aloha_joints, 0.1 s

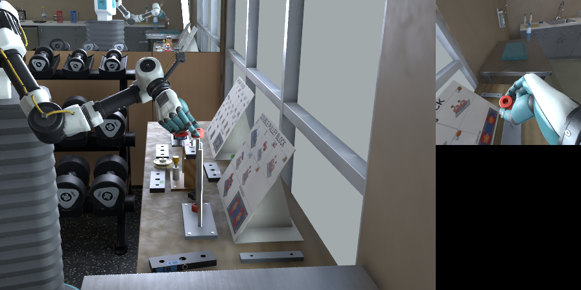R joints 19 40 94 -11 -91 121, 484 -599 291, 62 -28 -73, -41 -91 0, 16, tips 15 24 124, 16 67 126, 7 45 63, -10 43 56, -22 42 51. Torso joints 447. Base. Camera 58 -1841 661, 35 89 -30, 93 -36 2
[0.332, 0.699, 1.635, -0.186, -1.589, 2.112, 0.17, 0.015, 0.024, 0.124, 0.016, 0.067, 0.126, 0.007, 0.045, 0.063, -0.010, 0.043, 0.056, -0.022, 0.042, 0.051, 0.447, 0.000, 0.000, 0.000]

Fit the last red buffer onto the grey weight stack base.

[0.351, 0.675, 1.569, -0.213, -1.535, 2.111, 0.01, 0.018, 0.042, 0.119, 0.018, 0.049, 0.120, 0.007, 0.045, 0.063, -0.011, 0.043, 0.055, -0.021, 0.041, 0.051, 0.447, 0.000, 0.000, -0.001]
